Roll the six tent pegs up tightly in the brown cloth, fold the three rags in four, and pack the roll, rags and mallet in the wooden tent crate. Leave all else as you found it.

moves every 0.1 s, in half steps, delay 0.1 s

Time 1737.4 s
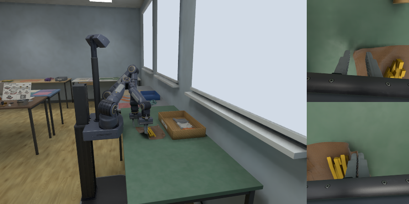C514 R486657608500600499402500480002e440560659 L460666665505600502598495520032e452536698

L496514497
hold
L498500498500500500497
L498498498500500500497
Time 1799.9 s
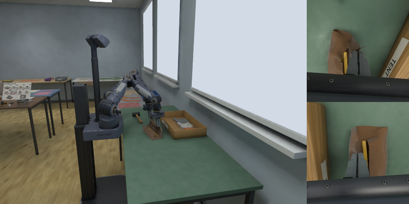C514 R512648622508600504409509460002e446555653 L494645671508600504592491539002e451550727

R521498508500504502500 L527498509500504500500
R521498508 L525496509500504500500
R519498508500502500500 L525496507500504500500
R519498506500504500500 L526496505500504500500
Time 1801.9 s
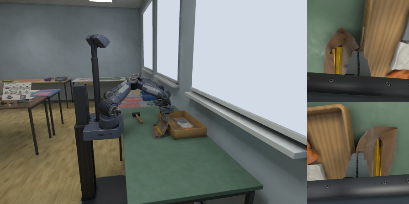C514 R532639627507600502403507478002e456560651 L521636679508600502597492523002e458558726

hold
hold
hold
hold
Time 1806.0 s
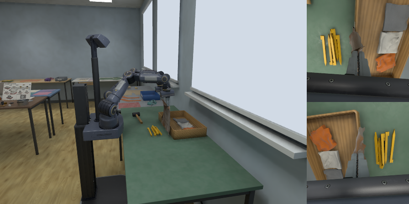C514 R533603627513599502403513480002e449546645 L522603679513599503597487520002e451545723

R496480497 L496482497
R496478497 L496482497500502498500
R496480497500500498500 L496480497
R496482499 L496480499500500498500
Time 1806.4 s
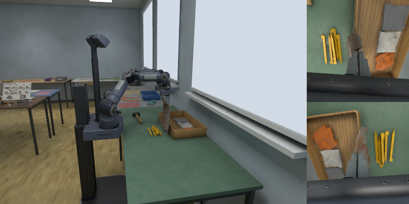C514 R533599627514599502403514480002e448545645 L522599679513599503597486519002e450544722

R496480499 L496480499
R498480500 L498482498
R498480498502500498500 L498482498500500498500
R496482497 L496482497
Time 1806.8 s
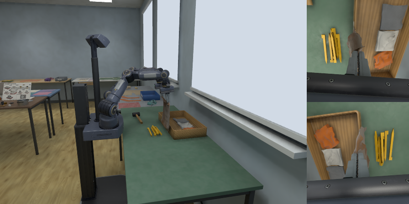C514 R532596628514599502403515479002e448543644 L522595679514599503597486520002e449543722

R496486497
hold
hold
R498500500
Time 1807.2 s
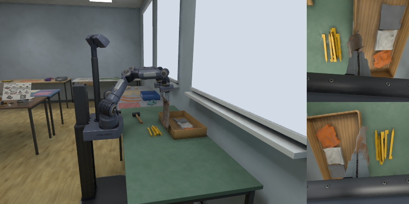C514 R532593627515599503403515480002e447542643 L521593679515599503597485520002e448542721

hold
hold
hold
R496500499
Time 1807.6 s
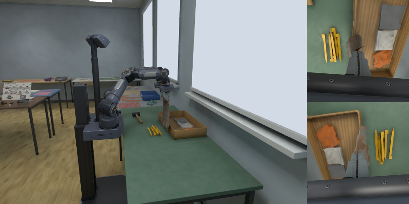C514 R532593627515599503403515480002e447542643 L521593679515599503597485520002e448542721

hold
hold
hold
hold
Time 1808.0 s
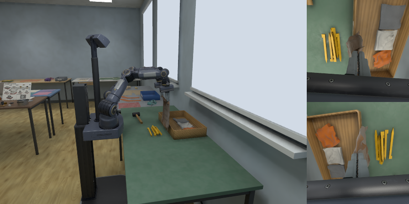C514 R532593628515599503403515480002e447542643 L521593679515599503597485520002e448542721

hold
hold
R477490494500502502500 L477490494502500502500e495498505
R455484488499502504500 L455482490501500504500
R444480486497500506500 L443478488499500504500
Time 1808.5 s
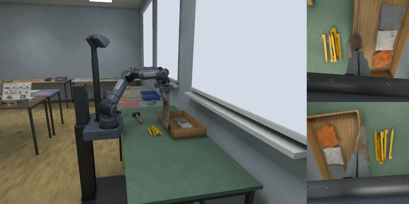C514 R531593627514599503403515480002e446542643 L520593678514599503597485520002e448542722

R444480486497500506500 L443482488499500506500
R448484486499500506500 L447486488499500506500
R448488486499500506500 L448488486499500506500
R444494486499500506500 L446492486499500506500
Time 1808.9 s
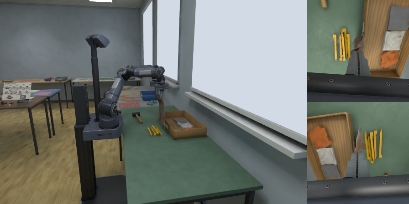C514 R519589625511599502403511480002e438538644 L509589676511599503597489520002e442537724

R443498488499500506500e464498508 L444498486499500506500
R445500488499500506500 L443502488499500506500
R445502488499500506500 L445502488499500506500
R443502488499502506500 L445500488499500506500e476490510
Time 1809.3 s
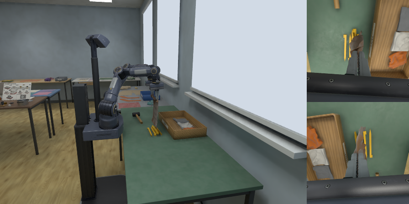C514 R508589622507600501402507480002e429537645 L497589674507600502598493520002e435534725

R442502485499502506500 L443500488499500506500e476492510
R443502488499500506500 L443500488499500506500
R444502486499500506500 L444502486499500506500
R444502486499500506500 L444502486499500506500
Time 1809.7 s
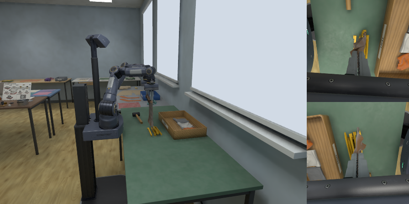C514 R496589620503600501402503480002e421536645 L486589671503600501598497520002e429531726

R446504486499500506500 L443504488499500506500
R445508488497500506500 L443508488499500506500
R445510488497500506500 L446510486499500506500
R443512488499500508500 L445512488499500508500
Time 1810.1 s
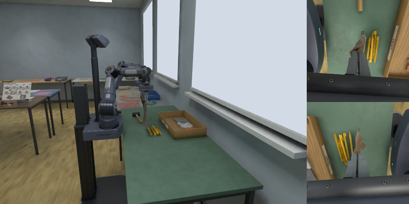C514 R485590617499600500402499480002e412535645 L474590669499600500598501520002e422528727

R443512488499500508500 L445512488499500508500e477494504
R446512486499500506500 L446512486499500506500e477494502
R448514486499500506500e473518515 L446512486499500506500
R446514486499500508500e480532529 L446512486499500506500
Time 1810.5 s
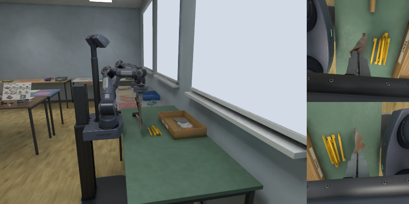C514 R473593615495600499402494480002e404536645 L463593667494600500598506520002e417526727

R449512489e484538532 L449512489499500506500
R469506492499500504500e490524519 L467506494
R487502496
hold
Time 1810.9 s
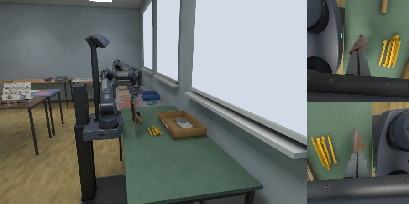C514 R464596613491600498402491480002e400543651 L453596665491600499597509520002e411524726

L500500498500500502500
hold
hold
hold
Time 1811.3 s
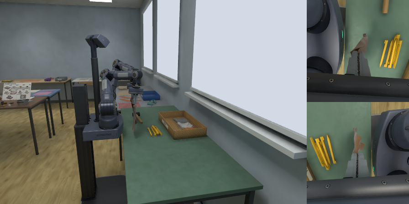C514 R464596613490599498402490480002e400543651 L453596665490599499597510520002e412524726

hold
hold
hold
hold
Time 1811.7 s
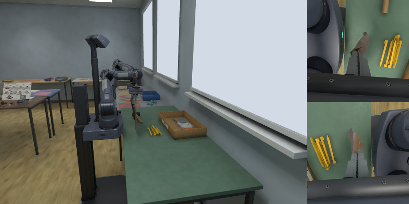C514 R464596613490600498402490480002e400543651 L453596665490599499597510520002e412524726

hold
B495500500
B482500500
R495498495 B466500500
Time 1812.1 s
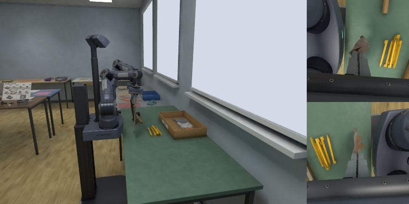C514 R464596613490599498402490480002e400543651 L453596665490599499597510520002e411524726

B453500500
B449500500
B451500500
B462499500
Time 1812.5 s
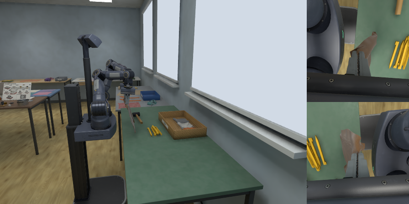C514 R445595609491600498402490480002e382543647 L434596661490600499597510520002e393524722

B477499500
hold
hold
hold
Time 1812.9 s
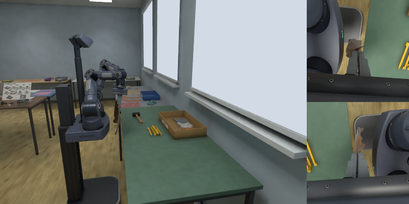C514 R434595606491600498402491480002e372543645 L423595658490600499597510520002e383524720

hold
hold
hold
hold
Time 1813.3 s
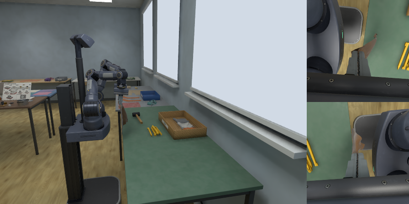C514 R435596607490599498402490480002e372543645 L425596659490599499597510520002e383524720

hold
hold
hold
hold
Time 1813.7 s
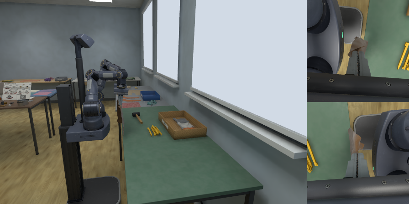C514 R435596607490600498402490480002e372543645 L424596659490599499597510520002e383524720

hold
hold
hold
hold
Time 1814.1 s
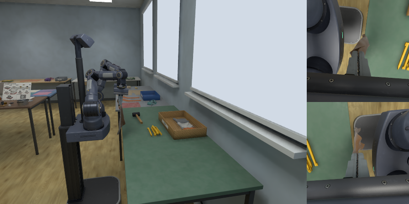C514 R435596607490600498402490480002e372543645 L424596659490599499597510520002e383524720

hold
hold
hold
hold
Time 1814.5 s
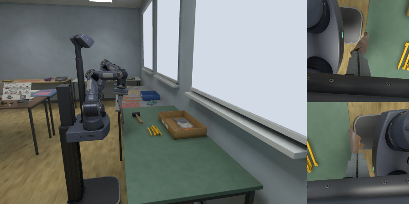C514 R435596607490600498402490480002e372543645 L424596659490599499597510520002e383524720

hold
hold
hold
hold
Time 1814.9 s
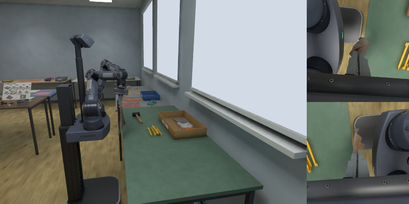C514 R435596607490600498402490480002e372543645 L424596659490599499597510520002e383524720

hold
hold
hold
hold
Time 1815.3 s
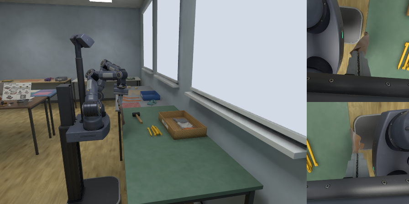C514 R435596607490600498402490480002e372543645 L424596659490599499597510520002e383524720

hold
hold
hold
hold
